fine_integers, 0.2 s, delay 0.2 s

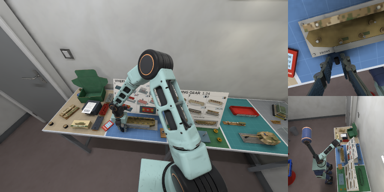R 321 341 25, -8 0 -100, 1 -100 0, 25. Base. Head 6 46. Camera 0 143 746, 69 7 -72, 10 -100 0
32078,34117,2534,31380,155,-1250,2456,0,0,0,994,8002

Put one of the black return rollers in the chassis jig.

32107,34041,2015,31352,165,-1238,1447,15,-16,3,994,7997
